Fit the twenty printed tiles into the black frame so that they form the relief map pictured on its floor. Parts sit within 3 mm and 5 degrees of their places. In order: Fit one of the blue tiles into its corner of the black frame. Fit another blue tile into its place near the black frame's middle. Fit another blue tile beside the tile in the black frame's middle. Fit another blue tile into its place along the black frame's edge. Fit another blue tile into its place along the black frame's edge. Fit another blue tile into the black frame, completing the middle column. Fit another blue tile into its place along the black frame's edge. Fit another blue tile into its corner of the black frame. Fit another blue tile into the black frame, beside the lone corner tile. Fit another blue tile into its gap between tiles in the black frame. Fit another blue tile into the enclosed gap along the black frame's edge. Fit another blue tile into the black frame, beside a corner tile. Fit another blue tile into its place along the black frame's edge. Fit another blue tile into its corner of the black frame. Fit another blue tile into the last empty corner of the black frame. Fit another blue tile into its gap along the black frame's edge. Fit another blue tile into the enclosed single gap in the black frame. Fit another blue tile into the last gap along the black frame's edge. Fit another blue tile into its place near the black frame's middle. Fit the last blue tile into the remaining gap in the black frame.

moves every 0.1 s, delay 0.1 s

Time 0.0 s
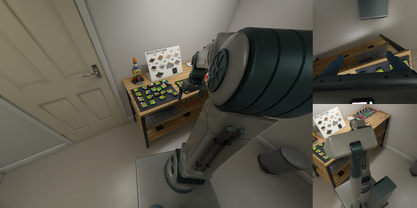C549 R548613358499600500402500481110e532520279

hold
B500500498
B500500492
B500500482
B500500472
R501500500 B500500463
B500500456
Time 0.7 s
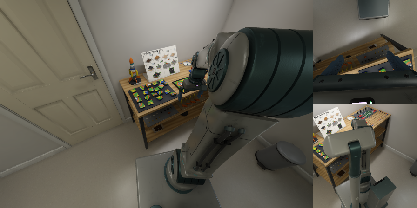C549 R548613358499600500402500481110e532520279

B500500450
B500500444
B500500437
R501500500 B500500431
B500500427
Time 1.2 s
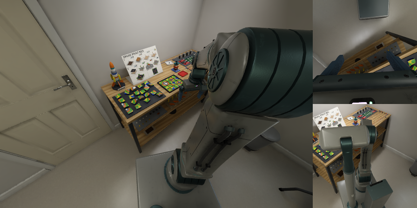C549 R549613358499600500402500481110e532520279

B500500423
B500500420
B500500417
B500500416
B500500416
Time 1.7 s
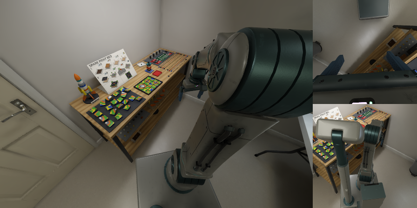C549 R549613358499600500402499481110e532520279

B500500417
B500500419
B500500422
B500500426
B500500430
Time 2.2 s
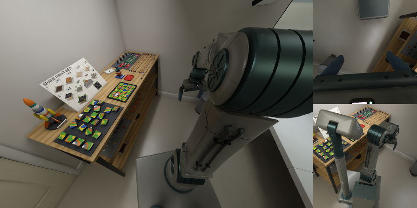C549 R549613358499600500402499481110e532520279

B500500435
B500500441
B500500448
B500500456
R499500500 B500500464
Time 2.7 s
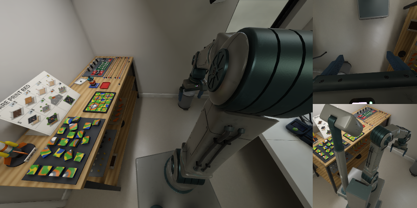C549 R549613358499600500402499481110e532520279

B500500472
B500500480
B500500489
R499500500 B502500496
B511500500
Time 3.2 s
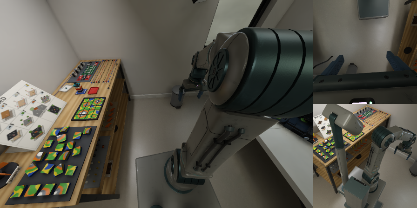C549 R549613358499600500402499481110e532520279

B524500501
B538500501
B550500501
B557500501
B560500501
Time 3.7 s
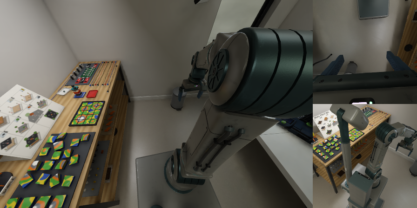C549 R548613358499600501402499481110e532520280

B560500500
B556500500
B548500500
B537500500
B523500500
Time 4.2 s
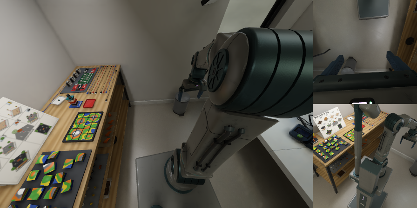C549 R548613358499600500402499481110e532520279

B509500501
B502500504
B502500511
B505500520
B507500529
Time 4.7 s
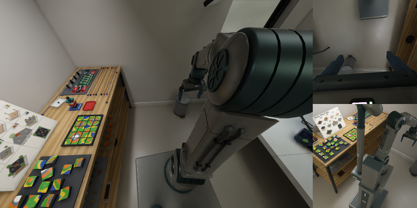C549 R548613358499600500402499481110e532520280

B509500537
B511501544
B513501551
R499500501 B515501556
B516501561
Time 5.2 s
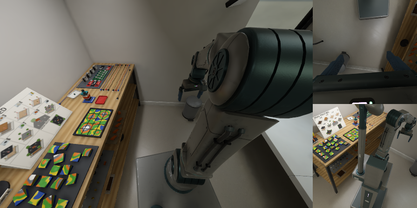C549 R548613358499600500402499481110e532520279

B517501566
B518501572
B519501576
R499500500 B520502579
B521502581
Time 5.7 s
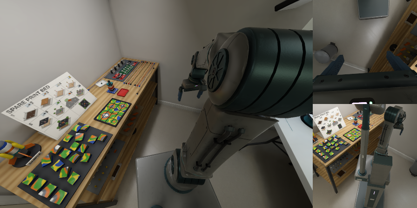C549 R548613358499600500402499481110e531520280

B521502583
B521502583
B521502583
B521502581
B521502579
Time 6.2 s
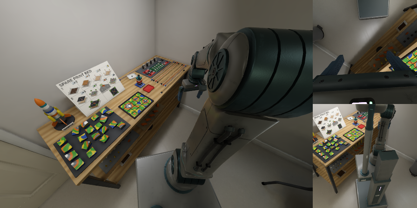C549 R548613358499600500402499481110e532520279

B520502577
B519502574
B518502570
B517501565
B515501559
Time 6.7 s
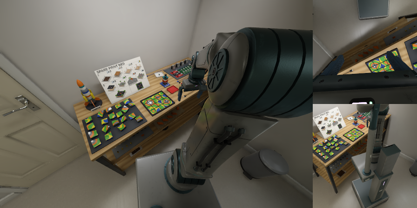C549 R548613358499600500402500481110e532520279

B514501554
R501500499 B512501548
B510501541
B508501533
B507501526
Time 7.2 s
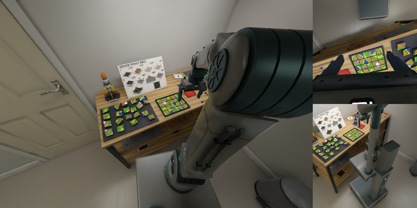C549 R548613358499600500402500481110e532520279

B505501518
B502501510
R501499500
hold
R501500500
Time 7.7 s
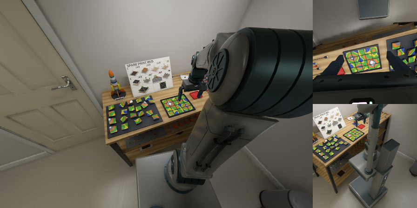C549 R548613358499600500402500481110e532520279

hold
hold
R496507504500500500460 B500500500
R489516509500499500460
R479524517500498500460
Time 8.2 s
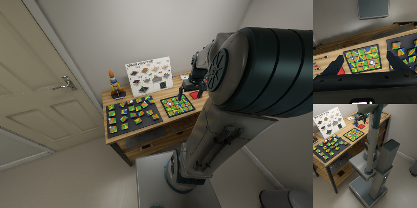C549 R548614359499600500402499482110e532520281

R471529524500497500474
R462535531500496500500
R456538537500496500500
R453541539501496500500
R452542539501496500500
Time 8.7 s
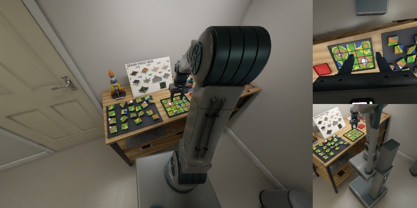C549 R531631373500600500403500476055e530524300

R452542539501496500500
R452541539501495500500
R453539539500495500500
R454535538500496500500
R459530534501496500500
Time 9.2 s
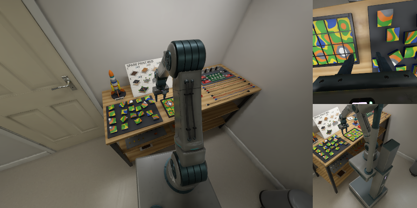C549 R508651392500600500405500469055e519539328

R467525528501497500500
R478517520501498500500
R487510513
R494504506
hold
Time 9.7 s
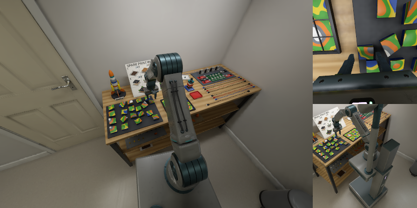C549 R490665407501600500407500464055e510553341

hold
hold
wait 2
R500502499
R500504499
R500506500
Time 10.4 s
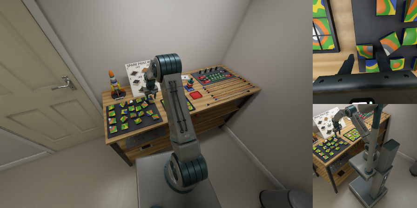C549 R489666408500600500407500464055e510553342

R500506500
R501506500
R501505500
R500505500
R500506500
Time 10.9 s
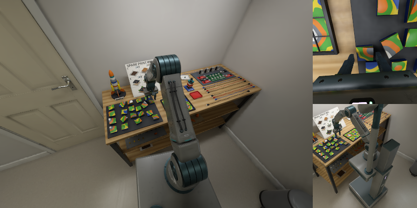C549 R490669408500600500407500464055e510555343

R500506499
R500506499
R500505500500501501500
R500505500
R500506500500500500500
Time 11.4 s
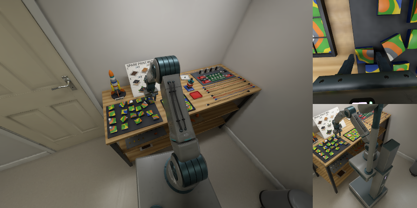C549 R489672407500600500407500464055e509556344

R500506500
hold
hold
hold
R500500500
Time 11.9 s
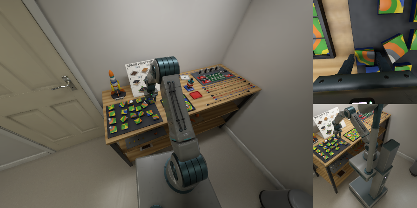C549 R489674407500600500407500464055e509558345

R500500500500500500460
R500500500500500500460
R500500500500500500460
R500500500500500500490
R500500500500500500490
R500492500500500500490
R501482500
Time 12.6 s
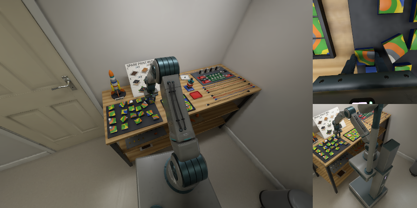C549 R489674407500600500407500464044e509558345

R505478498500503500500
R512482497500507500500
R525487496500514500500
R539490494500521500500
R553493491500528500500
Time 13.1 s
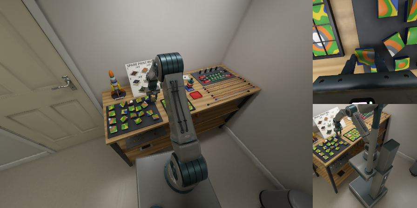C549 R495665406500600500403500475044e512551340

R562497489500533500500
R566500488500536500500
R567502488500536500500
R567504488500536500500
R567506488500536500500
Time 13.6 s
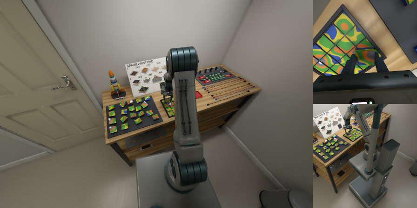C549 R528664400500600500406500535044e523546337

R567507488500536500500
R566508489499536499500
R559508490499532499500
R549508491500527500500
R535506493501519500500
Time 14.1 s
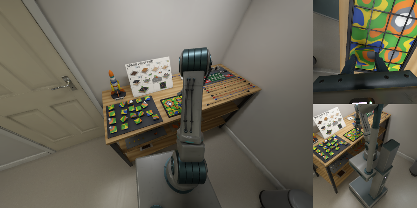C549 R560667395500600499444500583044e535548339

R523504496500512499500
R510502498500506499500
hold
R501499500
hold
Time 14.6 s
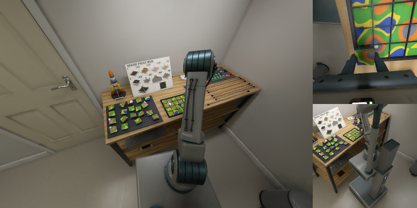C549 R574670392500600500468500595044e539550340

hold
R499502500
R499504501500500501500
R500505503
R501505502
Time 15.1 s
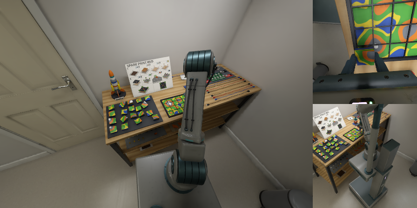C549 R574670392500600500468500595044e539550341

R500506501
R499506500
R499505500
R500504500
hold
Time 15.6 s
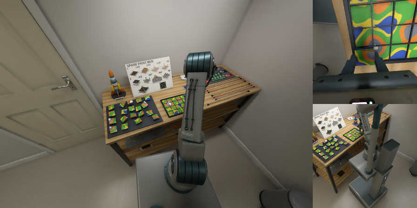C549 R574674393499600500468500595044e540552342

hold
R500500500500500500511
hold
hold
hold
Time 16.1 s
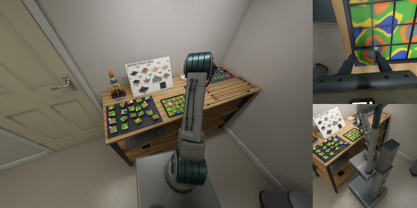C549 R574674393499600500468500595055e540552343

hold
R500494500
R500487500
R500482500
R499481500
R495483500
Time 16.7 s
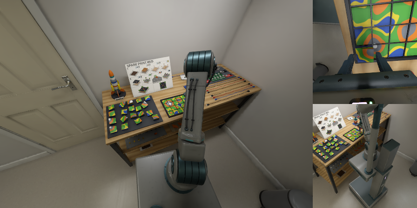C549 R574671393499600500468500595055e539550341

R488485499
R474488498
R460490498
R447493498
R439495497
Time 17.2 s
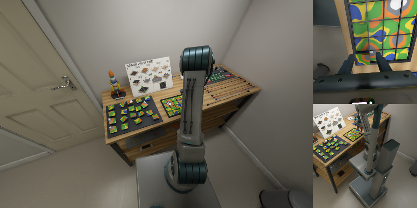C549 R563662392499600500468500595055e532544336

R435497497
R435499496
R435501496500500500500
R435502497
R434503497
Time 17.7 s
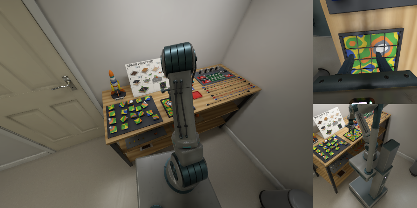C549 R532661391499600500468500595055e515541330

R434505497
R435506496
R435506496
R435506497500499500500
R434506497
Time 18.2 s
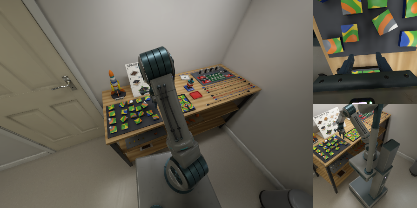C549 R493663389500600500468500595055e498544326

R434507496
R436507497501500500500
R443506497
R452505497
R467504498
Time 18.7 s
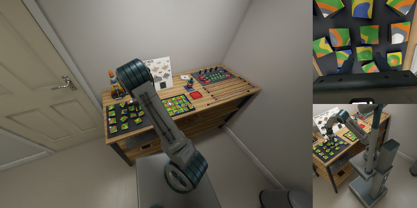C549 R459667387500600500467500594055e481552324

R480503499
R491502500
hold
hold
R501499500
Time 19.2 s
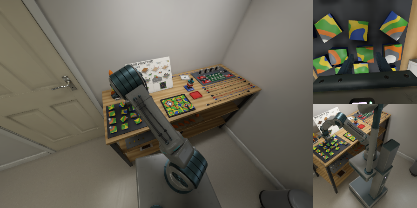C549 R448668387500600500467500594055e476556323

hold
hold
R500501500
R500503500
R500505500
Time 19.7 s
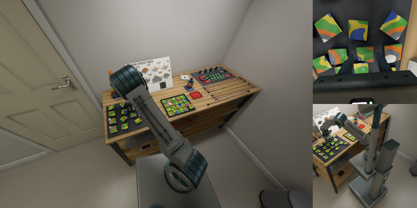C549 R448668387500600500467500594055e476556323

R501506500
R501506500
R500506500500501500500
R499506500
R500506500
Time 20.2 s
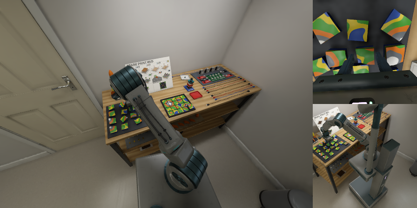C549 R448672387500600500468500595055e475558324

R500505500
R500505500
R500504500
hold
hold
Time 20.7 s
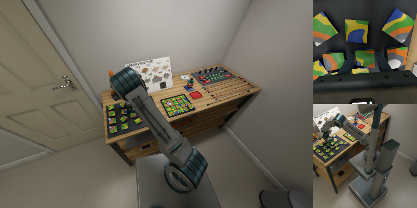C549 R448674387500600500468500595055e474559325

R500500500500500500460
R500500500500500500460
R500500500500500500460
R500500500500500500490
R500500500500500500490
R500493500500500500490
R500482500
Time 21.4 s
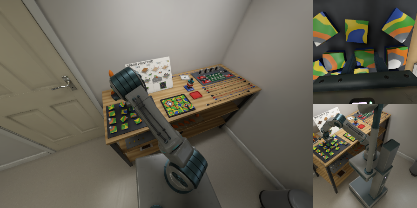C549 R448674387500600500468500595044e474559325

R504476501
R511477502
R523482505
R535486508
R548489511
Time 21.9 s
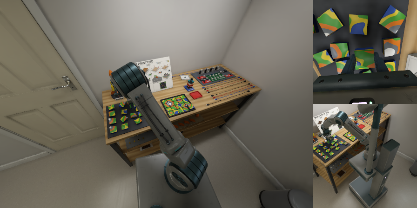C549 R453664388500600500468500595044e479553323

R558492513
R564496514
R566498514
R565501514
R565504513499500501500
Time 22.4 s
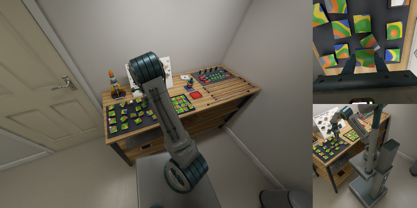C549 R480661394500600500468500595044e494547327

R565506514
R565508514
R565510514
R565512514
R560514513
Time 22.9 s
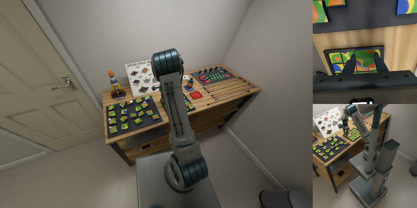C549 R516664401499600499468500595044e511548337

R551515510
R537512508
R523509505
R512505502
R504502501
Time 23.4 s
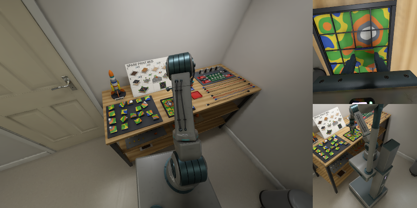C549 R543671407499600500468500595044e523555345

hold
hold
hold
R500501499
R500503499
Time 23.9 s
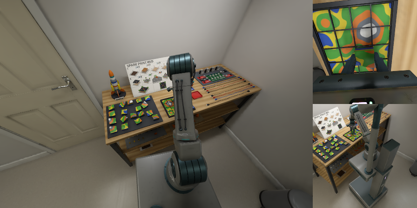C549 R544672407499600500468500595044e524555345

R500505499501500499500
R500506500
R499506500
R500504500
hold
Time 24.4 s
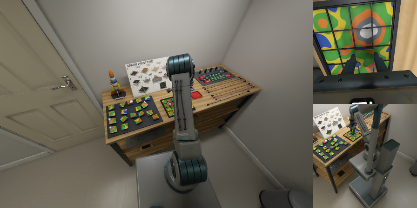C549 R544674407500600501468499595044e523556346

hold
R500501500500500501510
R500501500500500501507
hold
hold
R500497500
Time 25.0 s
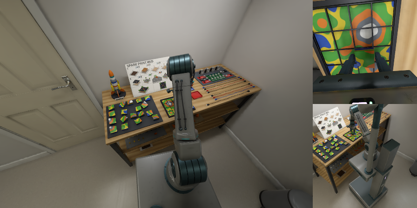C549 R544675407499600501468499595051e524556346

R500488500
R499480499
R494480496500496500500
R487484493500490500500
R476489487500481500500
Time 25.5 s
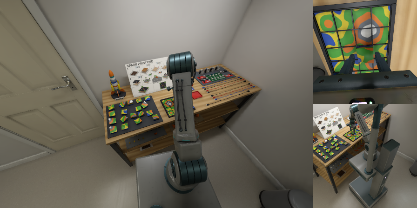C549 R543668407499600501466499594051e523552343

R465492481500473499500
R454495475500465499500
R447498472499459500500
R445500470499457500500
R445502470499457500500
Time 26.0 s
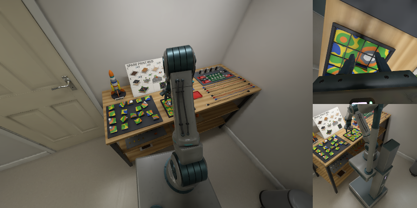C549 R523664396500600500421500562051e518544334

R445504469500457500500
R446504471500459500500
R453504474499464500500
R462504479499470500500
R474503486500479501500
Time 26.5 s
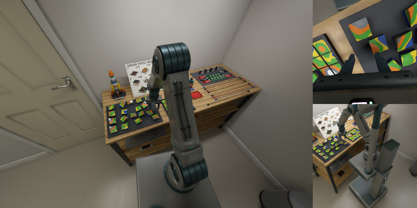C549 R494666380500600500401500489051e511540327

R485501491500488501500
R493501496
hold
R500500500500500500500
hold
